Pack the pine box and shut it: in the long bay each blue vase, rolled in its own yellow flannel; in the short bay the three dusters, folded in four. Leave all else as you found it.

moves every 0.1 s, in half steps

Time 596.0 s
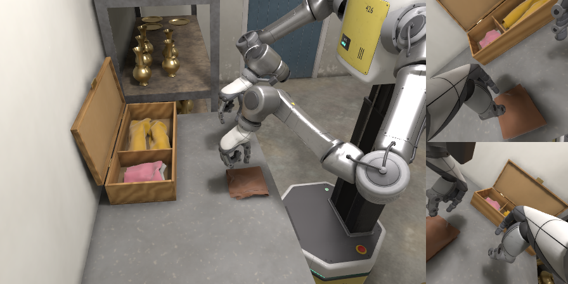C537 R514646474494599491405491471022t514524634i516577636m507547580r489543572e540617573 L519658432525597504595475516021t514475634i516423635m507453580r489457572e593618373

L535490502496504526500t498511500i500489500
L532496504497502524500t498511500i500489500
L532500504497500524500t498511500i500489500
L534500504495502524500t498511499i500489500
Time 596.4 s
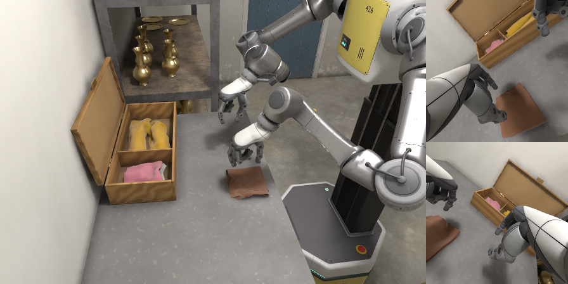C537 R513646474494599491405491471022t514524634i516577636m507547580r489543572e540617573 L525657432507600501599493515041t512488634i516409635m507453580r489457572e604621370

L536502505495502524500t498511499i500489500
L536504505497502522500t498511500i500490500e552514493
L538506505497500522500e556514494
L538508505497500524500
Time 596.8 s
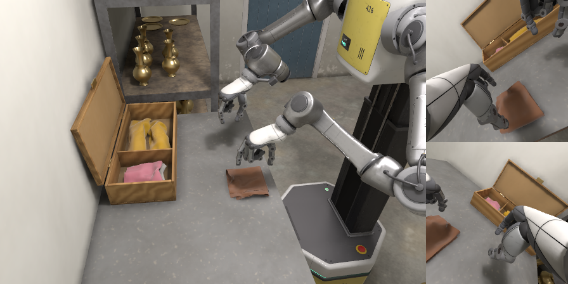C537 R513646474494599491405491471022t514524634i516577636m507547580r489543572e540617573 L532658432490599498598511514059t510501634i516398635m507453580r489457572e616624369

L538512507497502524500
L539516508497502524500
L542520506497502524500
L542524506497500524500
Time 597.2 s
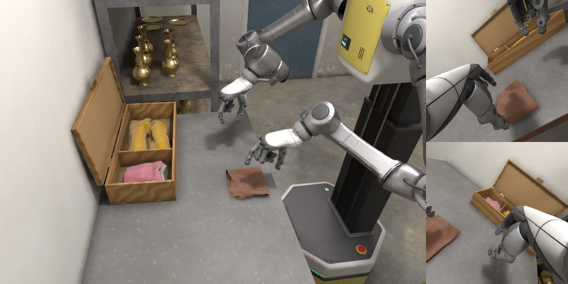C537 R513646474494599491405491471022t514524634i516577636m507547580r489543572e540617573 L539661433472596496595528512060t510501634i516398635m507453580r489457572e631629370

L538526507498500520500e566512510
L534524506497502518500e554506508
L525520506498502514500
L517512505500500508500
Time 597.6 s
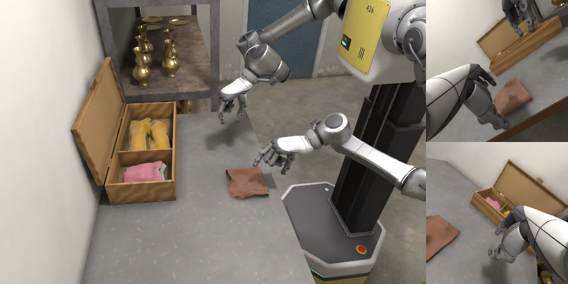C537 R513646474494599491405491471022t514524634i516577636m507547580r489543572e540617573 L545666434461592495591540511060t510501634i516398635m507453580r489457572e644631372

L508506502
hold
hold
hold
L503504503499500502500
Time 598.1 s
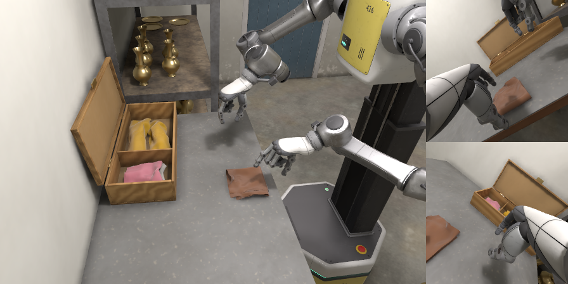C537 R513646474494599491405491471022t514524634i516577636m507547580r489543572e540617573 L545667434460592495591540511060t510501634i516398635m507453580r489457572e645631373

L505512506498500506500
L508526509498500512500
L512538510499500516500
L512546510499500518500e531516522
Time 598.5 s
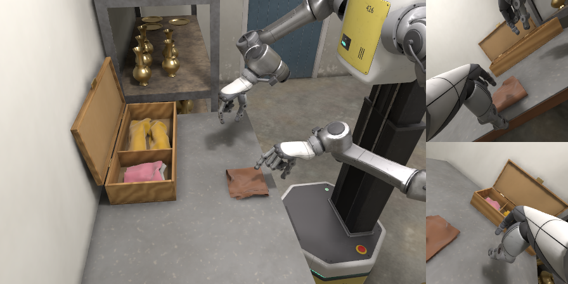C537 R513646474494599491405491471022t514524634i516577636m507547580r489543572e540617573 L546672435453588494587547511060t510501634i516398635m507453580r489457572e651634376

L510546509497500518500e523514520
L508546507498502514500e516512517
L505544504499502510500e509510513
L502532501
